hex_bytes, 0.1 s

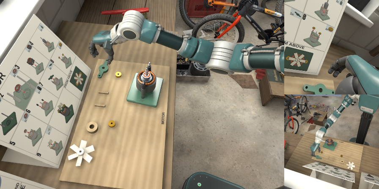R -142 627 602, -13 99 -3, -85 -9 52, 50, tips 15 14 124, 24 79 125, 6 79 125, -10 40 66, -21 39 60. Camera 721, 2 83 56, 100 -3 0

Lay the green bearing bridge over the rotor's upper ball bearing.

7F181186C84A7D37257A4800800800800800800800800800800800800800800800
